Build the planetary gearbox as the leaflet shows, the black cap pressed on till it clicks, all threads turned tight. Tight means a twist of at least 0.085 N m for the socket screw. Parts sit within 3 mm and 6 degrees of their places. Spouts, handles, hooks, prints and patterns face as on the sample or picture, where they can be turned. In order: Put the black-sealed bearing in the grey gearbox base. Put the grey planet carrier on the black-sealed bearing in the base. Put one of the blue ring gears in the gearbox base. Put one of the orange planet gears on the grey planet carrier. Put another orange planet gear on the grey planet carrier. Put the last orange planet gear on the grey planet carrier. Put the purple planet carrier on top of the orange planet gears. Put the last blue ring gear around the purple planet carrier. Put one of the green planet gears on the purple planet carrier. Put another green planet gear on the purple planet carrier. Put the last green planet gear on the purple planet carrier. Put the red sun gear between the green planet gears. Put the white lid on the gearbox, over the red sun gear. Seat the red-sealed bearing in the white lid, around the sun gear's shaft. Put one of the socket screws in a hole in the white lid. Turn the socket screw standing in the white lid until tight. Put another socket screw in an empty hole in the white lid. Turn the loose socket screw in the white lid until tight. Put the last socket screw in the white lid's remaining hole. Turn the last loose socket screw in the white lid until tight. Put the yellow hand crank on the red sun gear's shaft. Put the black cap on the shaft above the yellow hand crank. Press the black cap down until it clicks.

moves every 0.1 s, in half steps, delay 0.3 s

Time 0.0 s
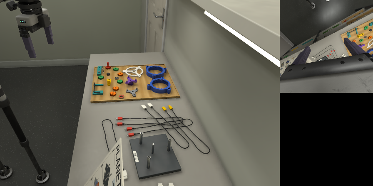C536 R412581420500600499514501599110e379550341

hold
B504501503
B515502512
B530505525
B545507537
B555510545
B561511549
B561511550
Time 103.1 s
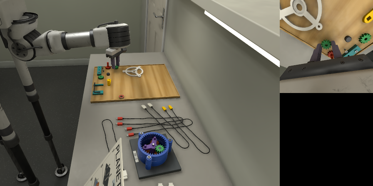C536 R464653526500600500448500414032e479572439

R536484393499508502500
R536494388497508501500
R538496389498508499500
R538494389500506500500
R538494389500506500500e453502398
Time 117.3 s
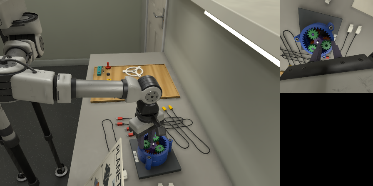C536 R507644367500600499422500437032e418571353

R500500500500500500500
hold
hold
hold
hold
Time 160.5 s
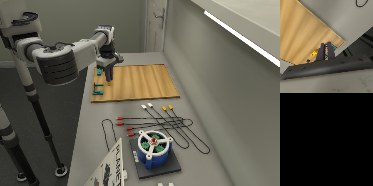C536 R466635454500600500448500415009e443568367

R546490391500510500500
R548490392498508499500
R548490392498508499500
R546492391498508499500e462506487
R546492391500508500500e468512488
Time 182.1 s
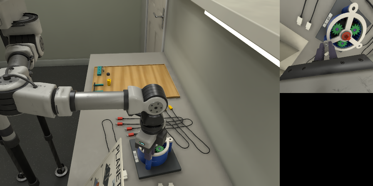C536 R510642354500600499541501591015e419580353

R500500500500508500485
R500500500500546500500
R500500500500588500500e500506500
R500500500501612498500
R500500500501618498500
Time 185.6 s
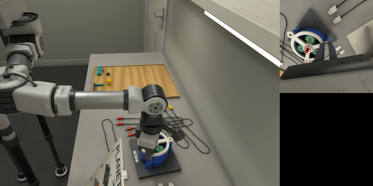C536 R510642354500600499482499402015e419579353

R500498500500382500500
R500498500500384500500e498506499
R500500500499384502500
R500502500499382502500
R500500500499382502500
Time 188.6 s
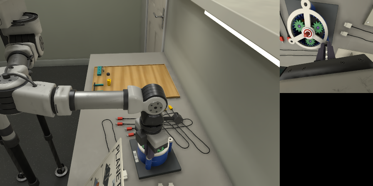C536 R510642354500600499544499410008e419579353

R501502498499618497500
R501502498501616498500
R501502498501616498500e498502499
R501502498500618500500
R501502498500618500500
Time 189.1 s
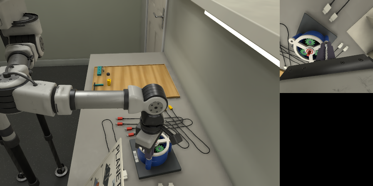C536 R510642354500600499445499417008e419579353

R501502498498602499510
R501502498498526499507
R501502498500440500500
R501502498500392500500
R500502500500382500500
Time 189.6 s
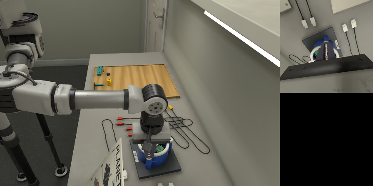C536 R510642354500600499400500502008e419578353

R499500502499382502500
R499500502499382502500e500508500
R500500500499382502500
R501500498500382500500
R501498498500382500500
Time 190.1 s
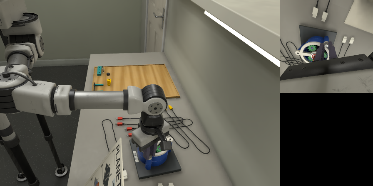C536 R510642354500600499428500431015e419579353

R500500500500384500500
R500500500499384502500
R500498500499382502500
R502498501499382502500
R500500500500382500500
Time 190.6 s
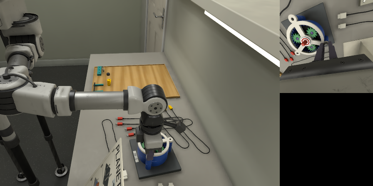C536 R510642354500600499523499403015e419580353

R500500500500382500500
R500500500499384502500
R500500500499384502500
R500500500501382503500
R500500500501382503500
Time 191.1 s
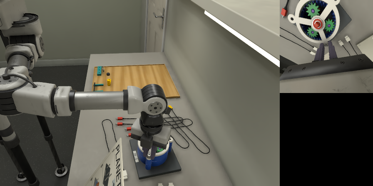C536 R510642354501600499596499471015e419580352

R500500500500382500500
R500500500500384500500
R500500500499390502500
R499500502499428502500
hold
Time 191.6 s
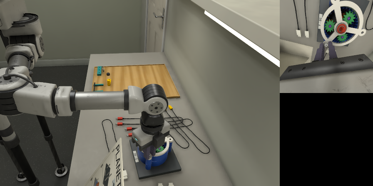C536 R510642354500600499573500568015e419580353

R500500500500496500500
hold
R500500500500508500485
R500500500500546500500
R500500500501588498500e498504499
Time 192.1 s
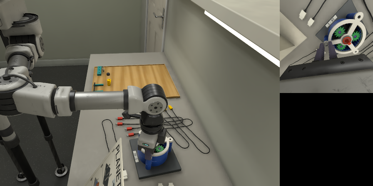C536 R510642354500600499529501596015e419580353

R500500500501612498500
R500500500501618498500
R500500500500618500500
R500500500500618500500
R500500500501616498500e498504499
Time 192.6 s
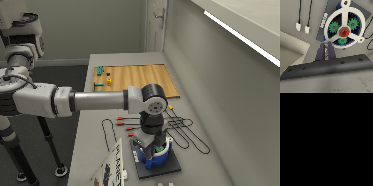C536 R510642354500600499573500569009e419581353

R500500500501616498500
R500500500501618498500
R502502501501618498500
R502502501498618499500
R502502501498616499500
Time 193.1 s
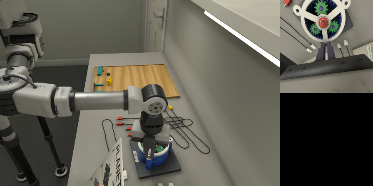C536 R510642354500600499596500472008e419581353

R503502499499616497500
R501502498501618498500
R501502498501618498500e498506499
R500502500500618500500
R500502500498618499500
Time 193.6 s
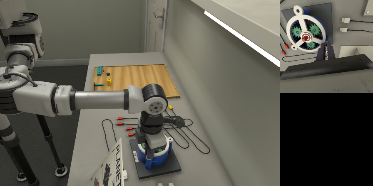C536 R510642354500600499525499403008e419579353

R500502500498618499500
R501502498501616498500
R501502498501616498500
R501502498501618498500
R500502500500602500510
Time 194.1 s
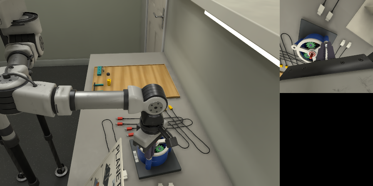C536 R510642354500600499428499430008e419579353

R500500500500526500507
R500500500500446500500
R500500500500424500500
R500500500500442500500
R500500500500458500500
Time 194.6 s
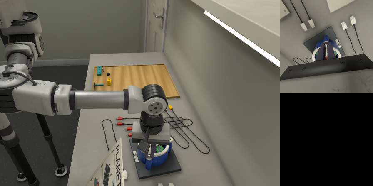C536 R510642354500600499400500502008e419578353

R500500500500460500500
R500500500500460500500
R500500500500456500500
R500500500499432502500
R500500500497404501500e500506500
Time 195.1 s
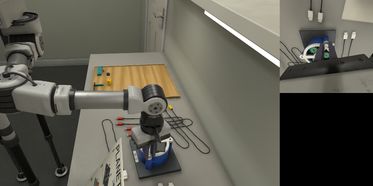C536 R510642354500600500412500452015e419579353

R500500500500386500500
R501500498500382500500
R501498498500382500500
R500498500499398502485
R500500500500476500500
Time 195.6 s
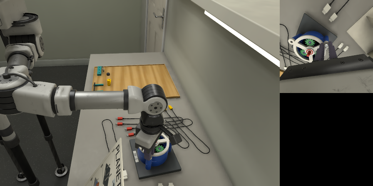C536 R510642354500600499462499407015e419580353

R502500501500560500500
R500500500501608498500
R500500500501616498500
R500500500500618500500e500502500
R500500500500618500500
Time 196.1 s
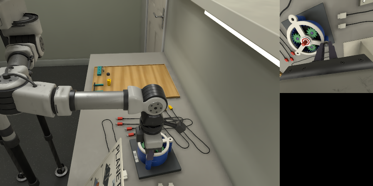C536 R510642354500600499503499400015e419580353

R500500500500618500500
R500500500500490500500
hold
hold
hold
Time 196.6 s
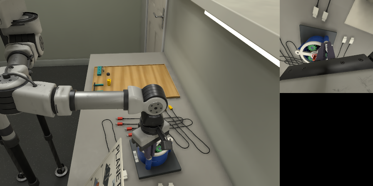C536 R510642354500600499416500446008e419579353

hold
R500500500500532500500
R500500500500562500500
R500500500500566500500
R500500500500550500500
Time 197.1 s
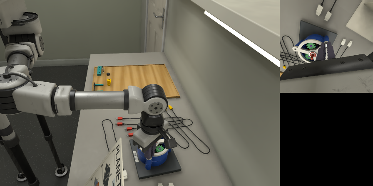C536 R510642354500600499432500427008e419579353

R500500500500528500500
hold
hold
R500500500500502500510
R500500500500502500508
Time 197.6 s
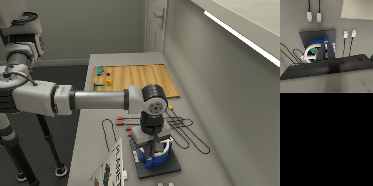C536 R510642354500600500407500462008e419579353

R500500500500500500500
hold
hold
hold
hold
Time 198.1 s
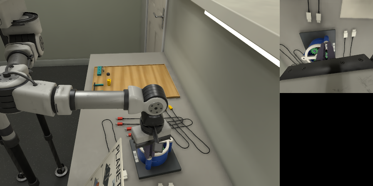C536 R510642354500600500407500463008e419579353

hold
R500476500
R499454506
R488450537500492500500
R473464571500484500500
R463482596500480500500
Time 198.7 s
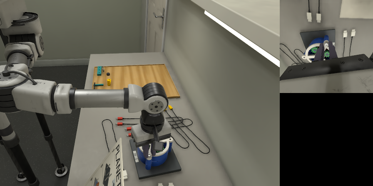C536 R510639354500600499407500463016e419578353

R461496604500478500503e479500494
R461506608500474500500
R461510608502474501500
R461508608502474501500
R460508610502474501500
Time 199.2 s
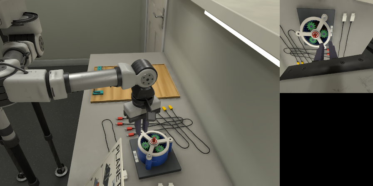C536 R502633374500600499414500449017e415573352

R458508609500476500500
R459510607500476500500
R459508607502474501500
R461508608502474501500e542508515
R461508608502476501500e549510518
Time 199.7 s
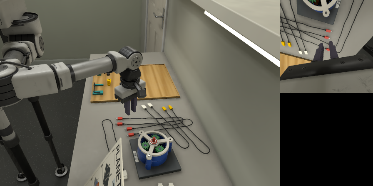C536 R491635402501600499427500431019e415573352

R461510608500476500500
R459510607500474500500
R459508607502474501500
R461508608502476501500
R461510608502476501500
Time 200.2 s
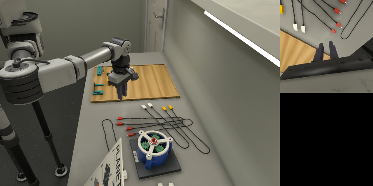C536 R481638430501600499445500417019e426574356

R459510607500474500500
R459508607500474500500e586508570
R460508610500476500500e588510583
R460508610502476501500e584508592
R459508607502474501500e577508595
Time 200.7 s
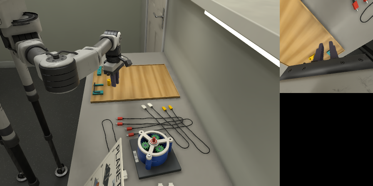C536 R470640457501600499465499406019e446574368

R459508607502474501500
R459508607500476500500
R459510607500476500500
R459508607500474500500
R459510607502474501500
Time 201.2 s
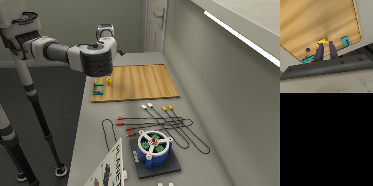C536 R460642485500600500487500401019e467576392

R462514602502476501500
R465520592502480501500
R476522564500486500500
R486522536
R495514513
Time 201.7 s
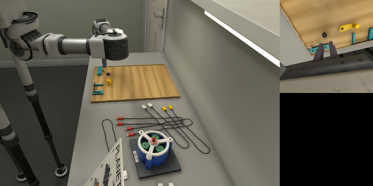C536 R450645512500600499508499400019e479577424

R498506504
hold
hold
R498522499e501520498
R496544498
R496544498
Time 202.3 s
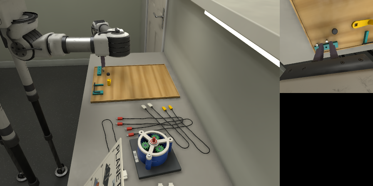C536 R447649519500600499513499401019e480580435

R498528499
R500514500501500498500
hold
hold
R500500500500500500494
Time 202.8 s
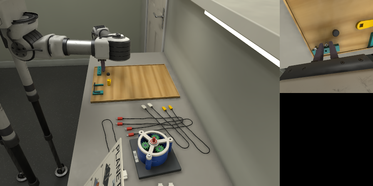C536 R446656518500600500513500401019e480584435

hold
hold
hold
R500498500500500500496
hold
R500500500500500500497
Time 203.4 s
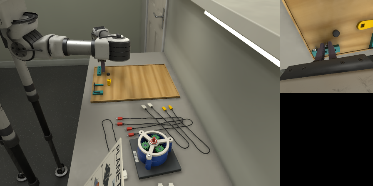C536 R446657518501600500513500401013e480585435

hold
hold
hold
R500480500
R502458496
R509432482500506500500
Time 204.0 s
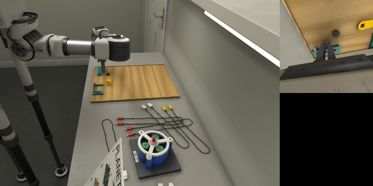C536 R446657518501600500513500401009e480585435

R521422463500512500500
R536432438500516500500
R547456416500516500500
R555476405500518500500
R557486401500518500500
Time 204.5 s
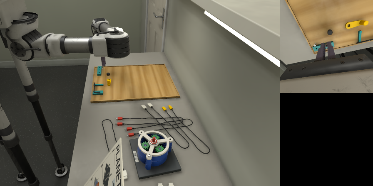C536 R449643513501600500507500400009e480578430

R558490399499518502500e457504386
R558492399499518502500
R556492398500518500500
R555490400498518499500
R557490401498518499500
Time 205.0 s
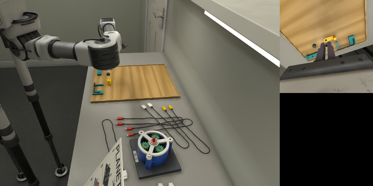C536 R463638489500600500492500400009e472574401

R558492399498518499500
R558492399500518500500
R556490398500518500500
R555490400500518500500e441506448
R555490400498518499500
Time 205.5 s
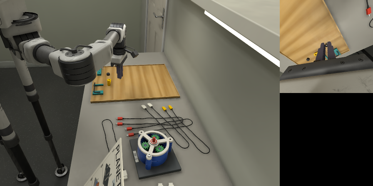C536 R478635463501600500475500403009e456574377

R558492399498518499500
R558492399498518499500
R557492401500518500500
R555490400500518500500
R556490398498518499500
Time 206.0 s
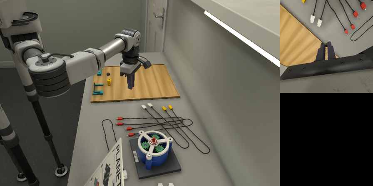C536 R493633437501600500460500408009e441574364

R556490398498518499500
R557492401498518499500
R557492401498518499500
R557490401498518499500e502502501
R555490400500518500500e507504504
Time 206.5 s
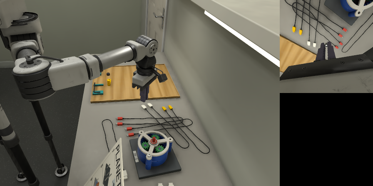C536 R507630411500600500446500416009e433573359

R555492400500518500500e518504509
R554498402498518499500
R552516410498516499500
R546534422498514499500
R528548454
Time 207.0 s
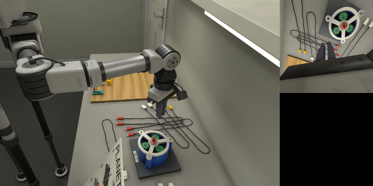C536 R522628386500600500433499426009e435574360

R511548483
R502532501
hold
hold
R500500500
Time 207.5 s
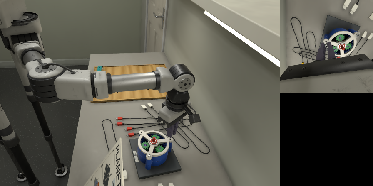C536 R530637372500600499427499431009e440578363

hold
R500504500
R499508502
R499510502
R500510500
R502510501
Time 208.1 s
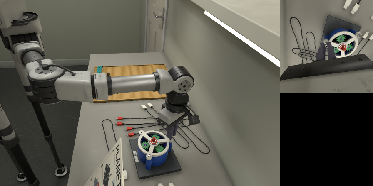C536 R530638372500600499428499431009e440579363

R502510501
R500510500
R498510499
hold
R500502500
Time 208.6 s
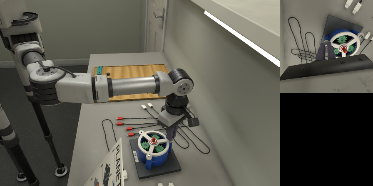C536 R530641373500600499428499431009e440580363

hold
hold
R500500500500542500500
R500500500501584498500
R500500500501604498500
R500500500501606498500
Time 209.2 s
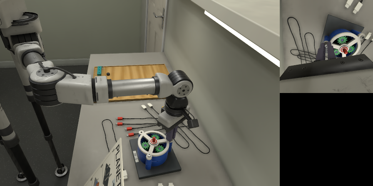C536 R530642373500600499426499433009e440581363

R500500500500606500500
R500500500500606500500
R500502500501606498500
R502502501501606498500e498508499
R502502501501606498500
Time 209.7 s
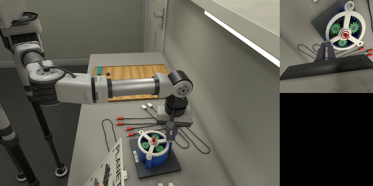C536 R530642373500600499402500518009e439580363

R502502501500594500506
R503500499500520500500
R503500499500438500500
R503500499500392500500
R500500500500382500500
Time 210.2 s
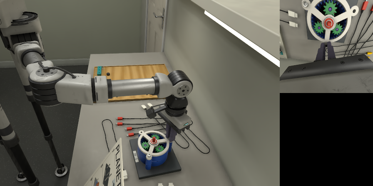C536 R530642373500600499449501586009e440580363

R499500502500382500500
R500500500499382502500
R500500500499382502500
R500500500499382502500
R498500499500384500500
